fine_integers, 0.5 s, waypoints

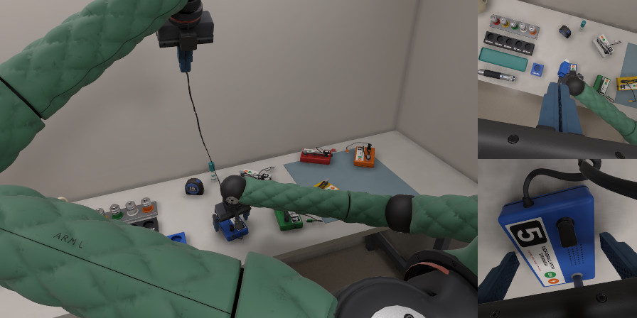R 799 267 23, 34 6 -94, -17 98 0, 102. L 693 343 627, 45 8 -89, 5 -100 -6, 1. Camera -66 406 845, 82 -18 -54, -26 -96 -8
79874,26673,2282,-2445,27836,392,10244,69289,34258,62687,-29813,-567,-7155,100

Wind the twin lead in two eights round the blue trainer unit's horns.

79901,26649,5610,-2373,27878,443,10244,69300,34269,62687,-29814,-563,-7164,44
